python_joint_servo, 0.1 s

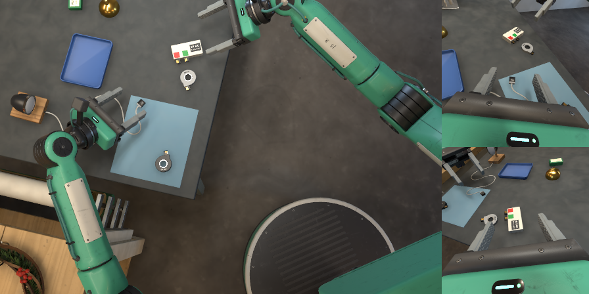R joints 51 -3 -30 59 -110 66 -55, 752 125 953, 17 86 -48, 98 -19 1, 85. L joints 30 47 -15 83 101 -75 117, 662 363 948, 33 -79 -52, -92 -39 0, 70. Torso joints 650. Camera 323 272 1933, 16 -7 -98, -39 -92 0
right.servo_j([0.890, -0.053, -0.516, 1.037, -1.929, 1.160, -0.962])
right.gripper.move(0.085)
left.servo_j([0.529, 0.815, -0.254, 1.441, 1.759, -1.317, 2.050])
left.gripper.move(0.070)
torso.move(0.650)

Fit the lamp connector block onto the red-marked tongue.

right.servo_j([0.886, -0.055, -0.519, 1.030, -1.928, 1.153, -0.969])
left.servo_j([0.479, 0.826, -0.221, 1.454, 1.769, -1.276, 2.049])
